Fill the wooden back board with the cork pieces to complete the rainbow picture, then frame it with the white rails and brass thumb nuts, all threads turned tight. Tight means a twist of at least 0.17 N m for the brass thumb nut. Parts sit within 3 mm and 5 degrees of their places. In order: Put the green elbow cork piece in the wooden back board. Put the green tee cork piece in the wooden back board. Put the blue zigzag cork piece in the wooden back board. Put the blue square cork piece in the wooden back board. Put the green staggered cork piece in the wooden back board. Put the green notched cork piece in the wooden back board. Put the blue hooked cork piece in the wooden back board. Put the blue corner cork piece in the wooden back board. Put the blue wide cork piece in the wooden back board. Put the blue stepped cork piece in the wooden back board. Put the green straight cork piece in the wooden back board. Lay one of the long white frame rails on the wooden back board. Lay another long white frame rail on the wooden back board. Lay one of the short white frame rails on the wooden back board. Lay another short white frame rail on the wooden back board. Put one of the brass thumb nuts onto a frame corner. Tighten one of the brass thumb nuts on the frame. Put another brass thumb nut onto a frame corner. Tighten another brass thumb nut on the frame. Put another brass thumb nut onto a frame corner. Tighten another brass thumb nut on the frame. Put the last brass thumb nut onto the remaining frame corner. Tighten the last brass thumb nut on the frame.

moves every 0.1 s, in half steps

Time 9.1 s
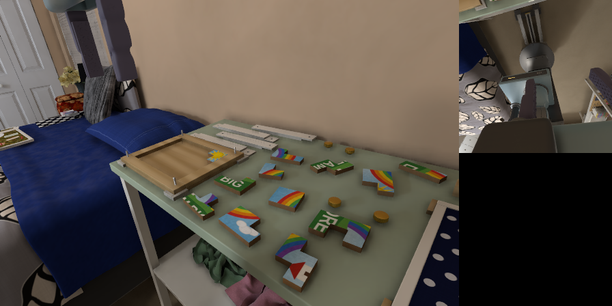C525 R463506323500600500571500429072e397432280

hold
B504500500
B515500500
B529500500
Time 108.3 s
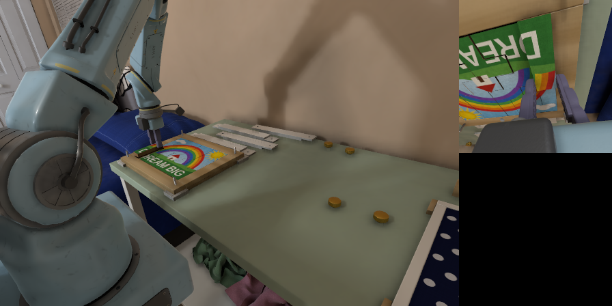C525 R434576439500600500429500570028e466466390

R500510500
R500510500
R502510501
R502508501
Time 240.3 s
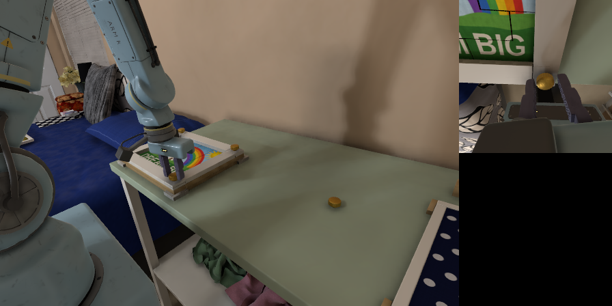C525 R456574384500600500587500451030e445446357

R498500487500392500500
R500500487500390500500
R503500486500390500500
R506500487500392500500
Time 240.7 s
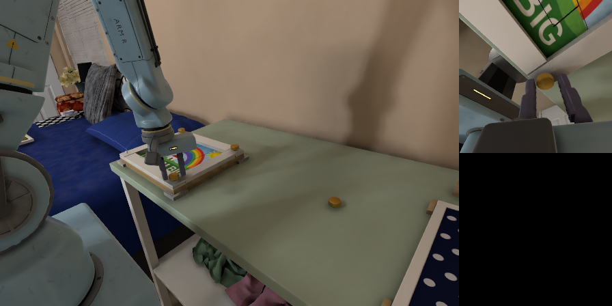C525 R456574381500600500591500542030e451445354

R508500490500392500500
R511500493500392500500
R513500494500390500500
R514500496500390500500
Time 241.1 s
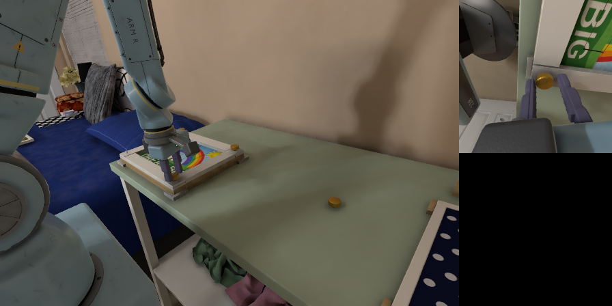C525 R458574380500600501540500592030e458446350

R513500498500388500500
R513500500500388500500
R511500504500394500500
R508500507500412500500
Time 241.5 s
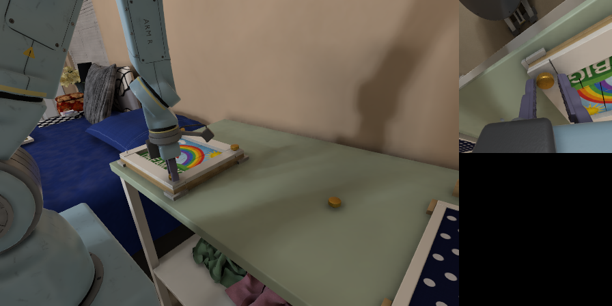C525 R461573380500600501449499586030e467448346

R504502508500436500500
R502500505500464500500
hold
hold
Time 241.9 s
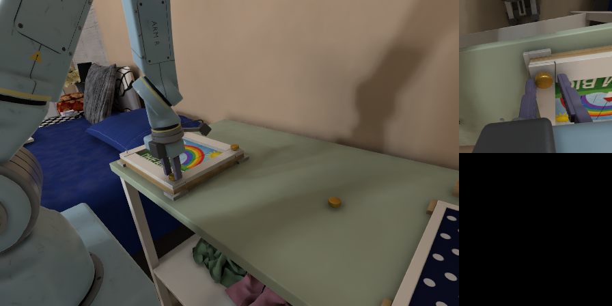C525 R461573381500600501425499566030e470449344

hold
R496500499500526500490
R493500495500556500500
R491500497500582500500
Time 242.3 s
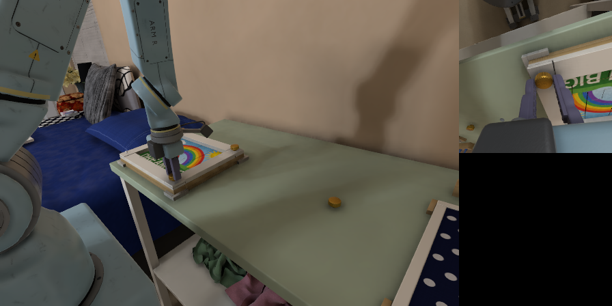C525 R461573381500600501440499580023e468448345

R489500496499600502495
R488500498500608500500
R489500500500612500500
R488500504500612500500
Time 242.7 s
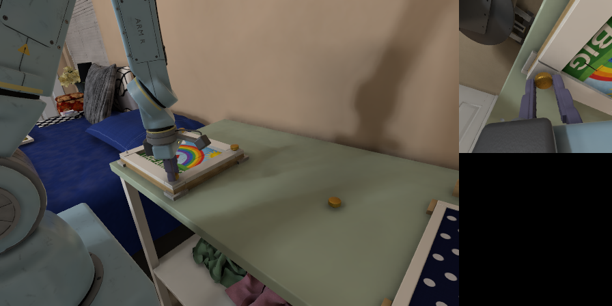C525 R459574380500600500504500600023e461446349

R490500505500612500500
R491500507500610500500
R492500510500610500500
R496500511500612500500
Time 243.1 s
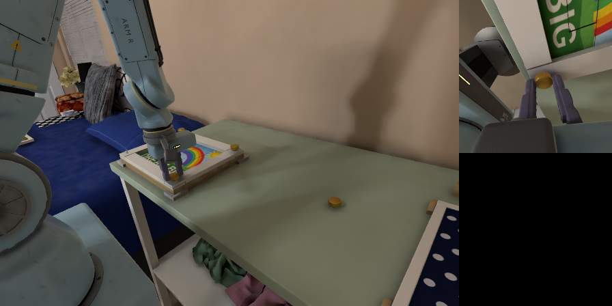C525 R456574381500600500584500554023e453445353

R498500512500610500500
R500500513500608500500
R502500513501610498500
R504500512501610498500
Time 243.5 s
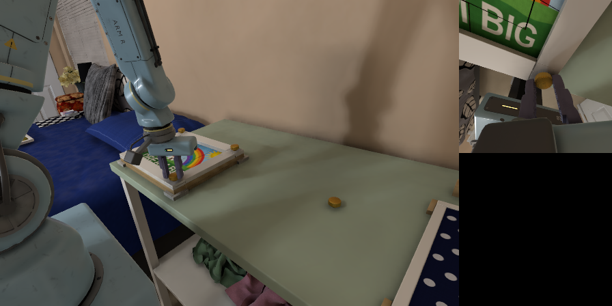C525 R456574383500600500596500474023e447446356

R507500511500612500500
R509500510500610500500
R511500506500610500500
R511500504500610500500
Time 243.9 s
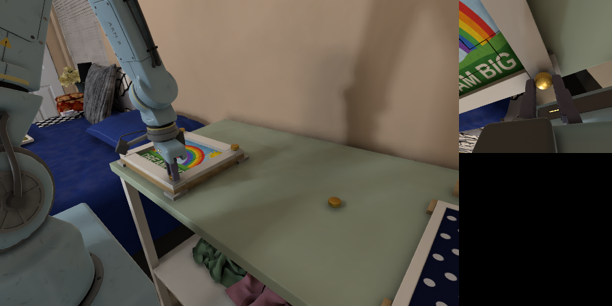C525 R458574385500600500544500410023e442446359

R510500501500610500500
R511500500500610500500e468506519
R510500495500610500500
R509500493500610500500
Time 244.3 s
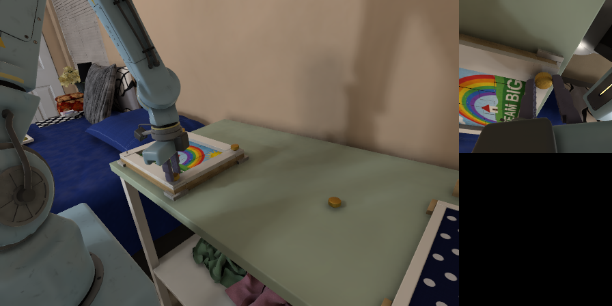C525 R460574385500600500462500408023e436447363

R507500492500610500500
R506500489499610502500
R504500489499610502500
R502500488499610502500
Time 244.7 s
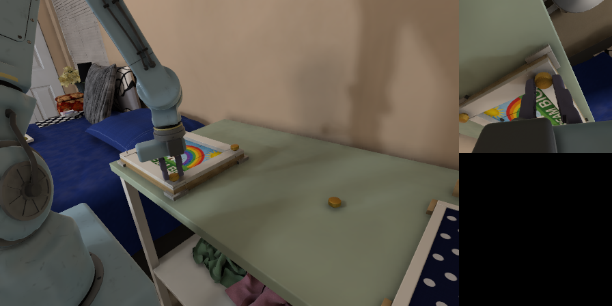C525 R462574384500600500406500467023e429449367

R500500489498606499500
R499500491498588499500
R498500493500562500500
R501500498502510501500
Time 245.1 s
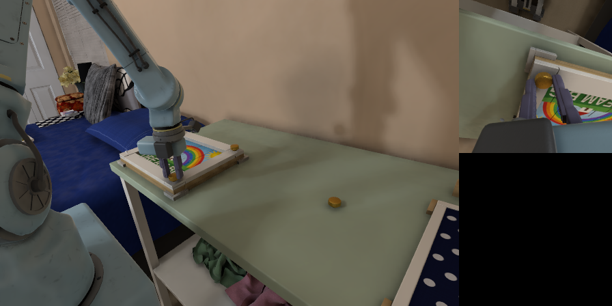C525 R462574382500600500405500532023e422452371

R503500503500460500510
R504500508500422500507
R505500510500398500500
R500500511500388500500
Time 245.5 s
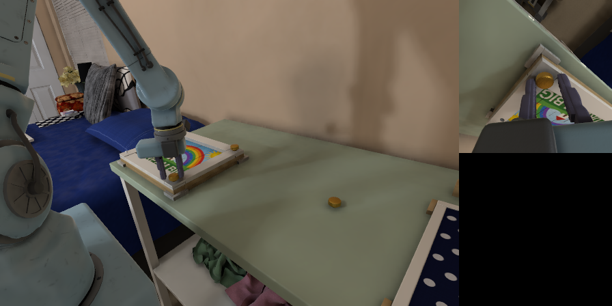C525 R462574383500600500400500492030e428450368

R495500513500388500500
R492500512500390500500
R490500509500390500500
R489500507500390500500
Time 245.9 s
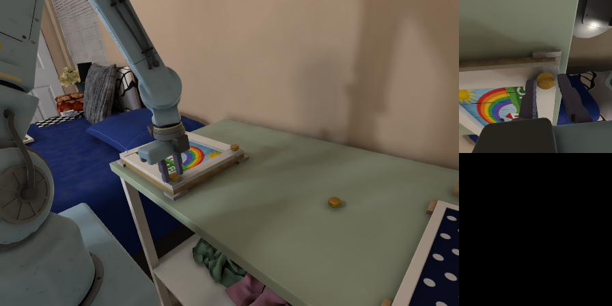C525 R461574386500600500449500414030e435448364

R488500504500390500500
R487500502500390500500
R486500497500390500500
R487500495500390500500
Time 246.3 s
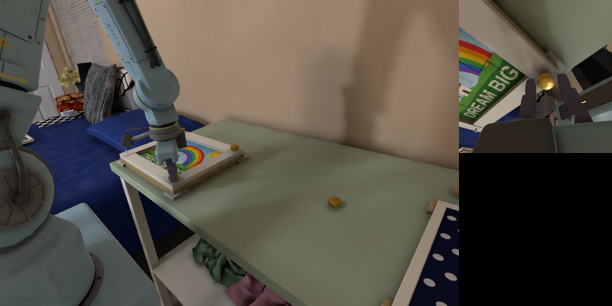C525 R458574386500600500530500405030e440447361

R487500494500390500500
R491500490501390498500
R493500489500392500500
R494500487500390500500
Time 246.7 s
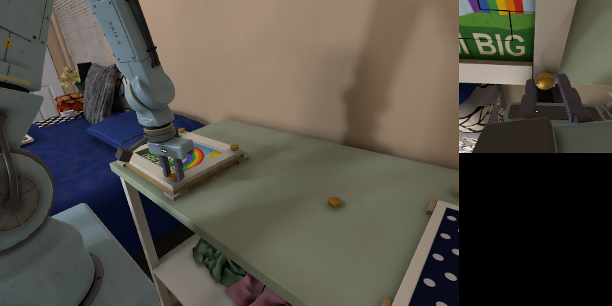C525 R456574384500600500592500460030e445446357

R498500487500392500500
R500500487500390500500
R503500486500388500500
R506500487500390500500
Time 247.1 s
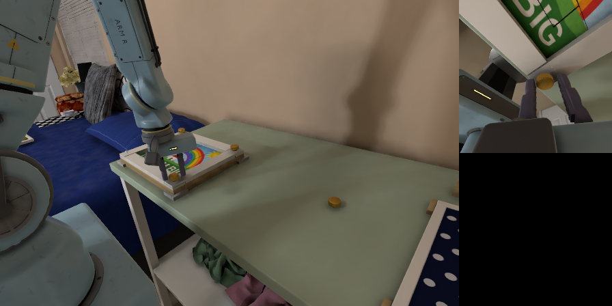C525 R456574382500600500595500532030e451445354

R508500490500392500500
R512500491500390500500
R513500494500390500500
R512500496500392500500
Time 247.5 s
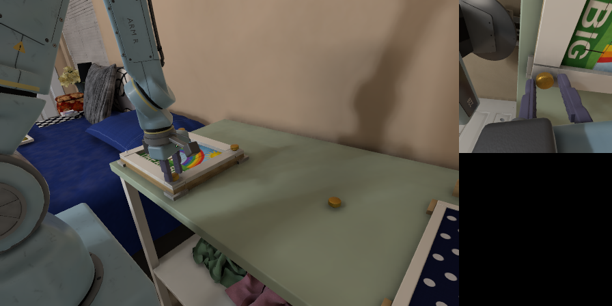C525 R458574379500600500529500596030e458446350

R513500498500392500500
R515500501500390500500
R513500505500394500500
R508500507500412500500
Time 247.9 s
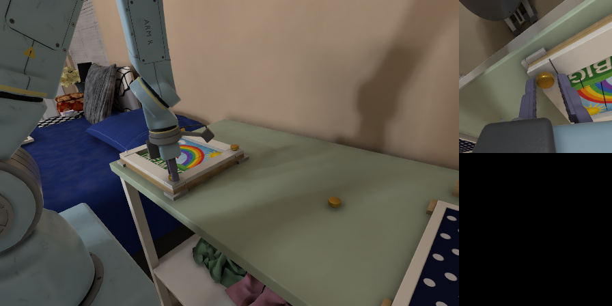C525 R461574380500600501449500586030e467448346

R504502508499434502500
R501500504499464502500
R499500502500488500500
R500500500
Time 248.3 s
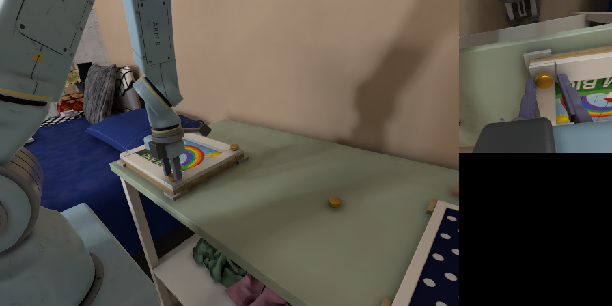C525 R461574381500600501425499566030e471449345

hold
R500500500500506500490
R496500499500528500500
R494500498500552500500
